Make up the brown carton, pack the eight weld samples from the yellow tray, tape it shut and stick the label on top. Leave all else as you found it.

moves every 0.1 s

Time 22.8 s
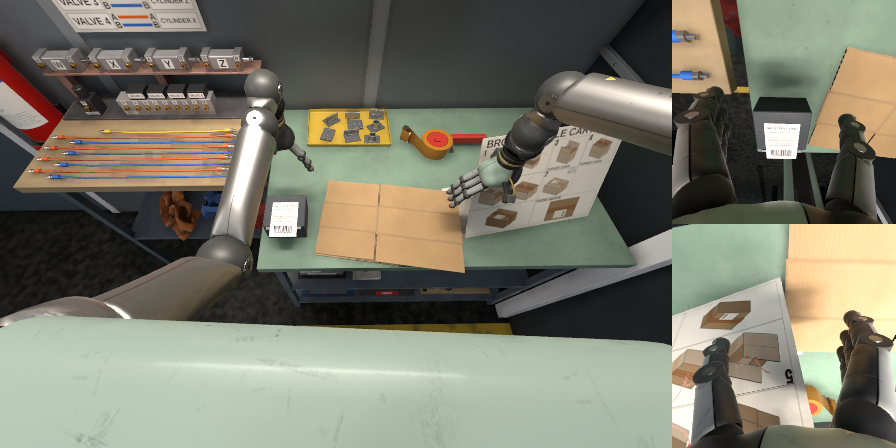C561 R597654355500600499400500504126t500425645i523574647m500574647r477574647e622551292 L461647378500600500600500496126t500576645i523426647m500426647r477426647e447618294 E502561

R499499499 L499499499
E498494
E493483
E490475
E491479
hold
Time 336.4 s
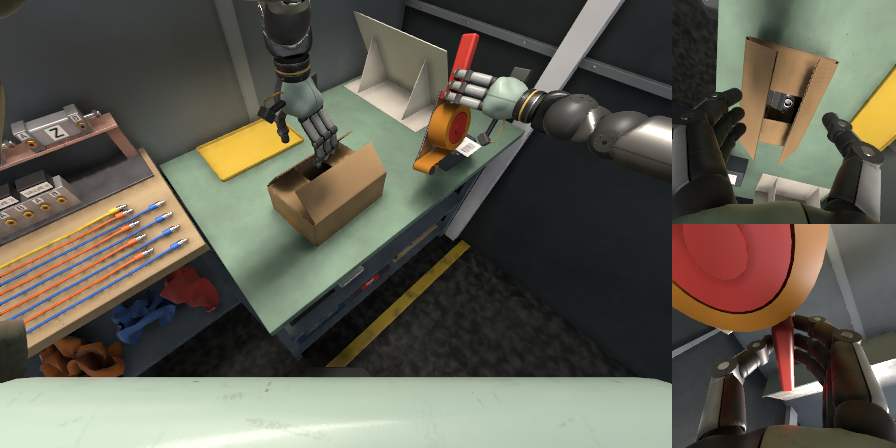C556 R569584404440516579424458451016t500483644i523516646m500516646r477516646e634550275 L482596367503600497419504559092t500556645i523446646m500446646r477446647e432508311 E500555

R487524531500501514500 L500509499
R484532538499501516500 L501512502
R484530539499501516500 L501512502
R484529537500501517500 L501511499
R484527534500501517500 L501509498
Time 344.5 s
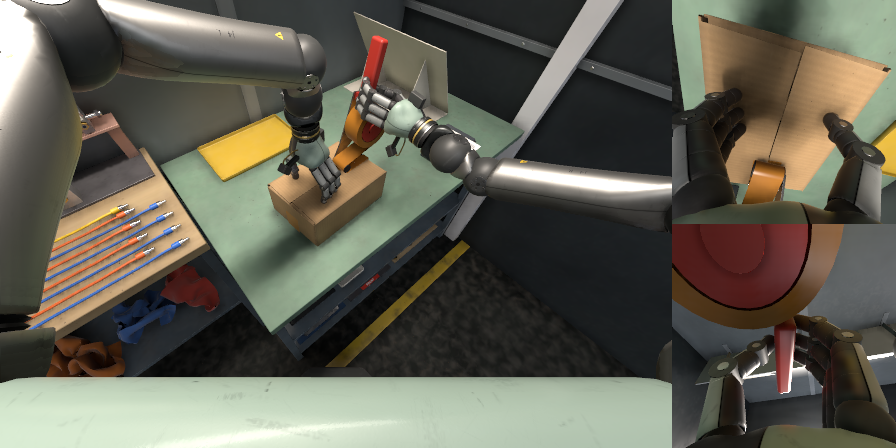C555 R517583398435486575426486434016t500483644i523518647m500516646r477515646e617566297 L484627369501600499419502559093t500556645i523446646m500446646r477446646e434526320 E500555

hold
R497504497 L497492499t500503500
R497504494 L494479500498499498500r500500501
R498503494t500530485i500479491 L483475507496496496500t500500501
L468482513494492495500t500498500
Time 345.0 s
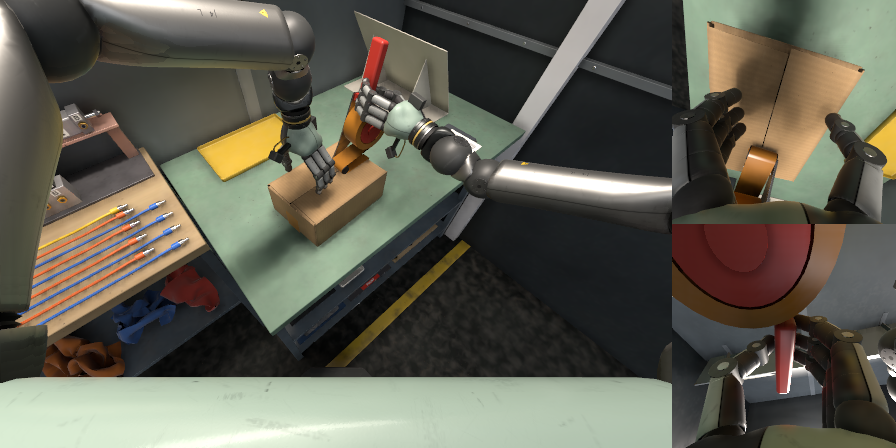C555 R517583396435486575427485434016t500483644i523518647m500516646r477514646e618566296 L479620371505600495417507555096t500559645i523446646m500446646r477445647e431523318 E500555

L458492519492490494500t500497500
L454500522491489494500
L454507522491488494500
L458512519492489495500
L474518511495493497500
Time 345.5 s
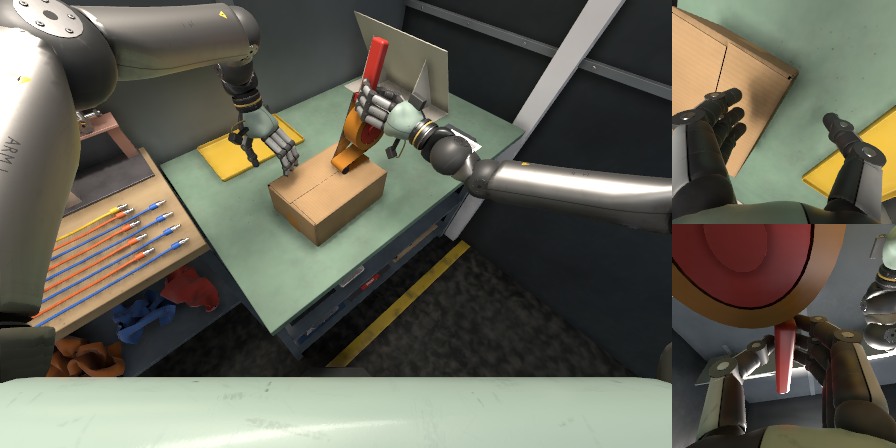C556 R517584396435487575427485434016t500483644i523518647m500516646r477514646e618566296 L456623382518597482409524535093t500556645i523446646m500446646r477446647e429531320 E500555

R499502497 L490523503
R494502493 L498522499
R488503487 L499518498
R481503481 L500510498
R476503477 Lr500502500
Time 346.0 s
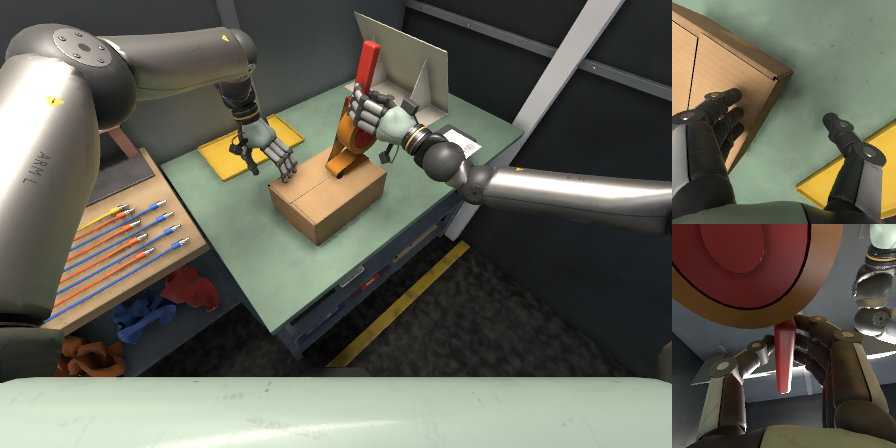C555 R512583391435486575426486434016t500483644i523518647m500516646r477514646e618567297 L455630383520596482409525534093t500556645i523446646m500446646r477443646e429538322 E500555

R473504476e493504506
R473504475e492503507 Lr500504501
R474504475i500478490m500481491r500483493 L501505497r500505501
R474504475 Lr500506502
R472504474 Lr500507502
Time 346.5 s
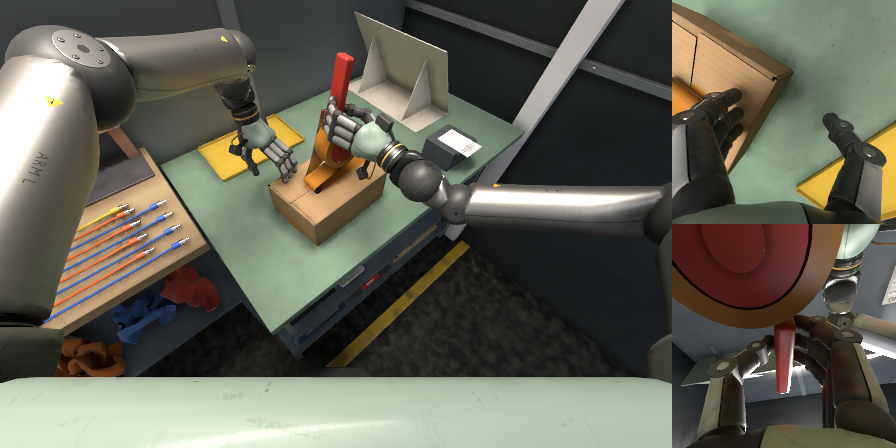C555 R498583378435486575426486434016t500483644i523518647m500516646r477514646e614570300 L455630383521596482410526534093t500556645i523446646m500446646r477443645e429538322 E500555

R473505474
R473505475 Lr500508502
R476503478500499499500
R481497482498498504500e488506507 Lr500509502
R484491484497497509500
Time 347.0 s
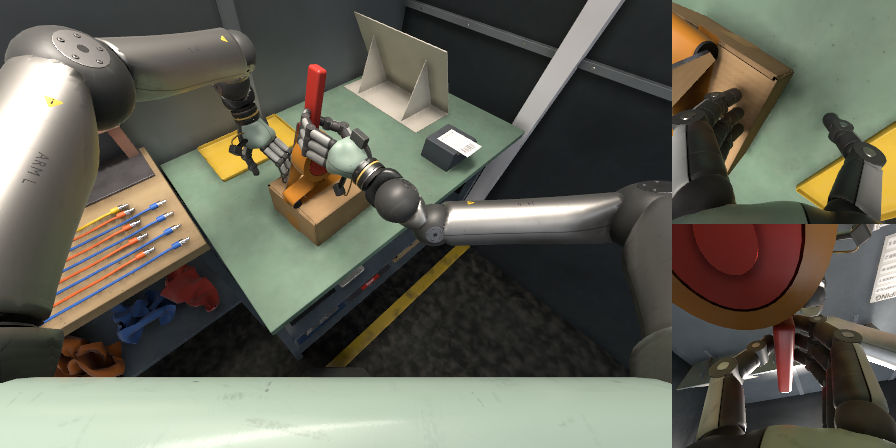C555 R486583367435485574428480433016t500482644i523516646m500516646r477515646e607575303 L455630383521596482410526534093t500556645i523446646m500446646r477443646e429538322 E500555

R480485480502498503500 Lr500510502
R472482473508499494500t500531484i500482492m500482492r500481492 Lr500510503
R468489469511500489500 Lr500511503
R467500468512500488500e471511512 Lr500511503
R468510469513500487500e469515510
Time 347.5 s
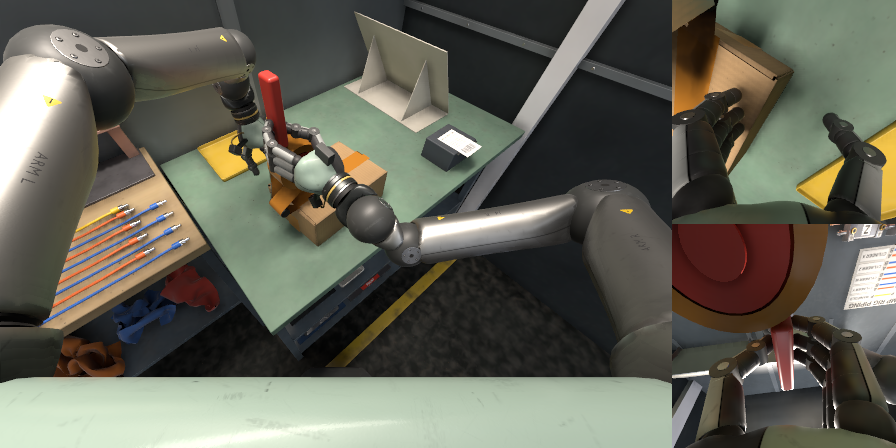C555 R471579352432482571428500430016t500482644i523515645m500515646r477515647e596580308 L455630383521596482410526534093t500556645i523446646m500446646r477443647e429538322 E500555

R470514471513500486500e469517507 Lr500512502
R473515474514500486500e472516505
R475515476514500486500e474514504 Lr500513501
R477513478514500486500e476511503
R478512478514500485500e477510502 Lr500514501
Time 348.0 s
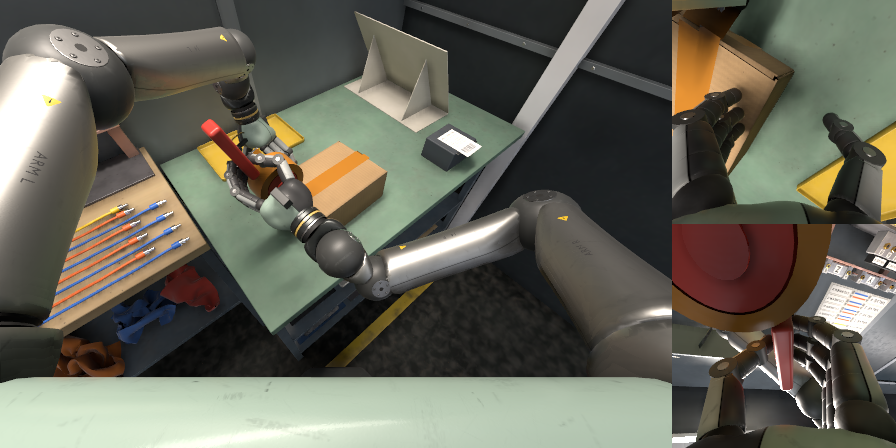C555 R457587339427483567433536435016t500482644i523516646m500515646r477515646e581589311 L456630383521596482410527534093t500556645i523446646m500446646r477444647e429538322 E500555

R479510479514501486500e477508502
R479510479513500486500
R480511481513500486500
R482514482514500485500 Lr500514501
R483515483514500486500
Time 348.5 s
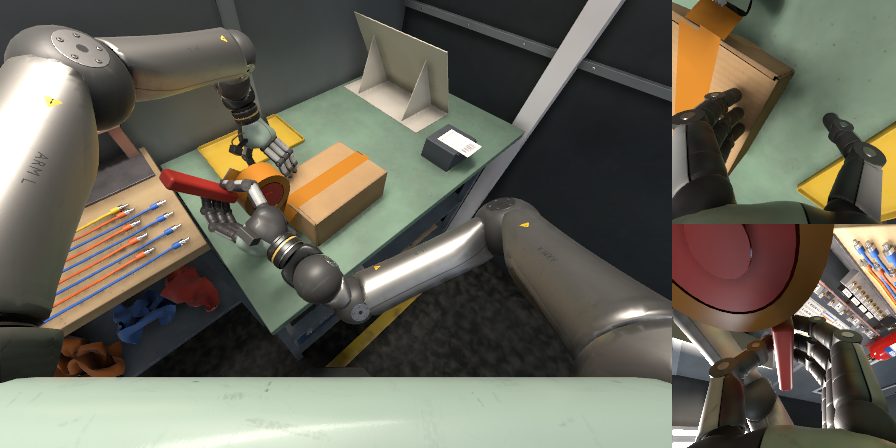C555 R446594328424487563446567449016t500482644i523516646m500515646r477515646e570593311 L456630383521596482410527534093t500556645i523446646m500446646r477444646e429538322 E500555

R484517484513500486500
R488515487511500488500 Lr500515502
R491513491509500490500e489501501
R493512493508500492500e490500501
R494510493508500492500 Lr500516502
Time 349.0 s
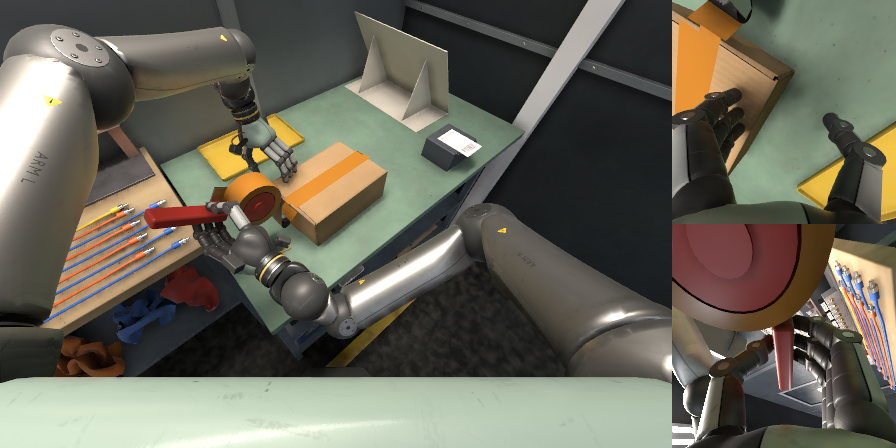C555 R440602323422490561460583462016t500482644i523517646m500516646r477515646e562596311 L456630383521596482410527534093t500556645i523446646m500446646r477444646e429538322 E500555

R497506495
R499501498502500498500
hold
Lr500517501
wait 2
R501500500
R502500500 Lr500517501
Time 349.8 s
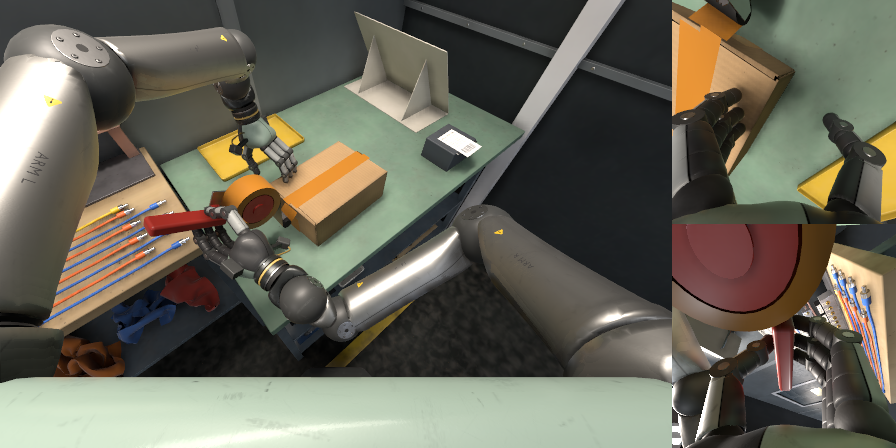C555 R439604322421491561462585464016t500482644i523517646m500516646r477515646e561597310 L456630383521596482410527535093t500556645i523446646m500446646r477445646e429538322 E500555

hold
Lr500518501
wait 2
R501504504506501494500
R503508508511501489500 L499507498
R507505510512502488500
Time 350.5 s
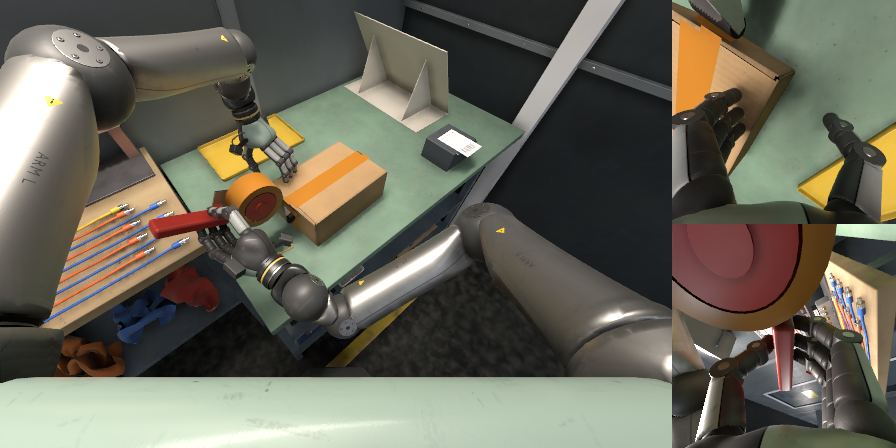C555 R440606324421492561468590471016t500483644i523517646m500516646r477515646e562595311 L456630383522596482410527535093t500556645i523446646m500446646r477445646e429539322 E500555

R509500510511503491500 Lr500518502
R507507508507503495500i500477490r500484492 Lr500519502
R505518505i500473489m500480491r500486493
R504524503e506519488
R503523502502501498500
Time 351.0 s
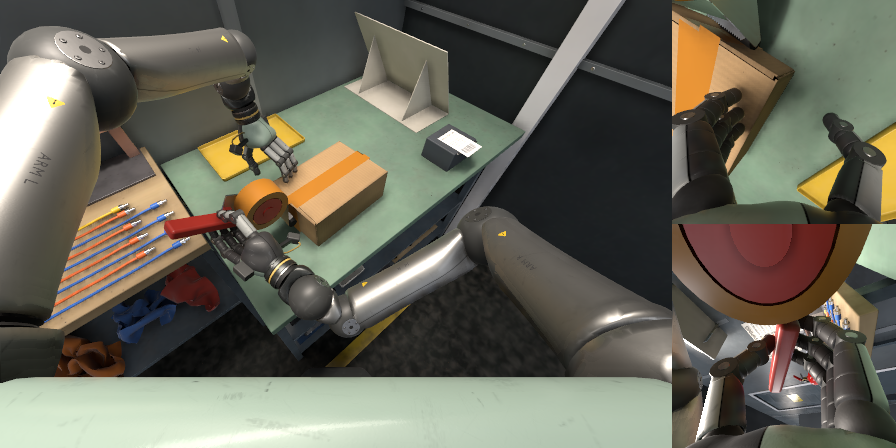C555 R442612326422492563473594479016t500483644i523522647m500517646r477512646e564599309 L456630384522596482410527535093t500556645i523446646m500446646r477444647e430539322 E500555

R500518499499499500500 Lr500521501
R496508496495498502500
R494492495493498504500
R494475494493498505500
R493461493492498507500e497489507
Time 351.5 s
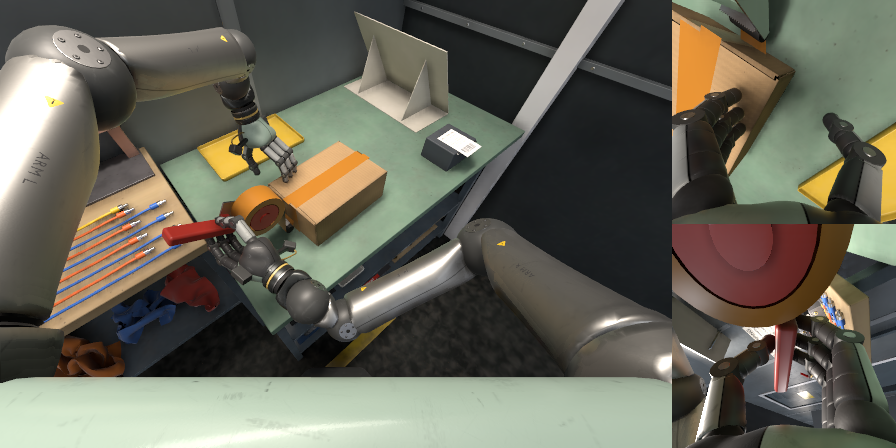C555 R440612324421493561467589468016t500483644i523520647m500517646r477514646e564601307 L456630383522596481410527535093t500556645i523446646m500446646r477445646e429539322 E500555

R492452492492499509500e493489507 L499505497r500520501
R492449492491500509500e491491506 L499494497
R495452495491500509500e492492506 L499480497r500520501
R499455497492500510500e495491506 L500465498
R503459498493500509500e498490506 L501458497r500490499
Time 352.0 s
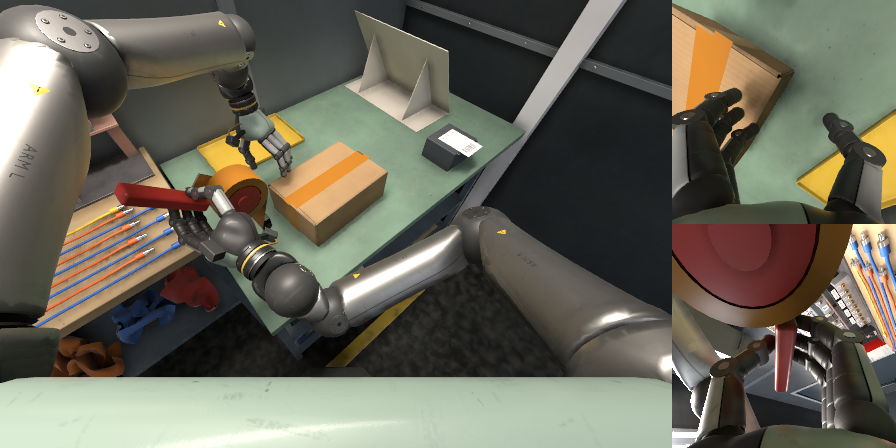C556 R437587321422490562453574453016t500483644i523519647m500517646r477514646e560597309 L456622383519596481409525534093t500556645i523446646m500446646r477464648e430533320 E500555

R503473498495500506500e500492504 L501471496r500483499
Re501496502 Lr500484499
R501499500501500500500
hold
Lr500498500
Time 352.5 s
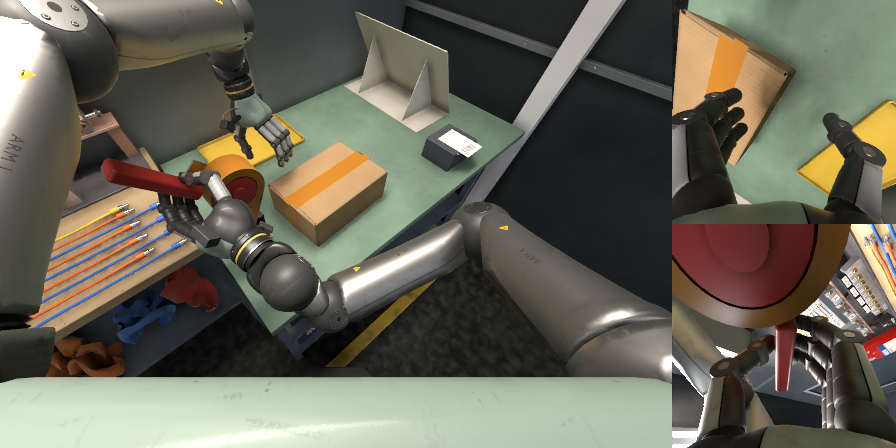C556 R438581321423489562449569449016t500483644i523519647m500517646r477514646e560596310 L455616382518596481409524534093t500556645i523446646m500446646r477447647e431529319 E500555

hold
L502498497
R501499497t500529485r500484493 L503498496
L503499496
L502499497
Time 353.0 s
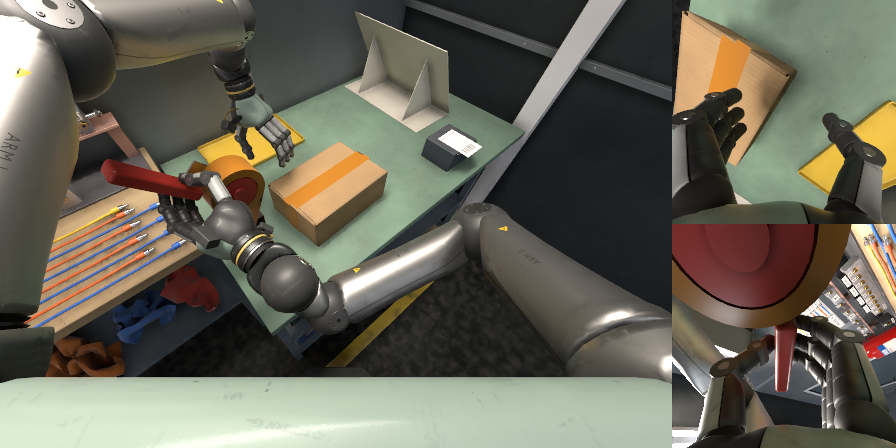C556 R438581321423489562449569449016t500483644i523519647m500517646r477514646e560596310 L456615382518596481409524534093t500556645i523446646m500446646r477446647e431529319 E500555

hold
hold
R503496500500500500500
R513487511498501503500
R525477523497502506500
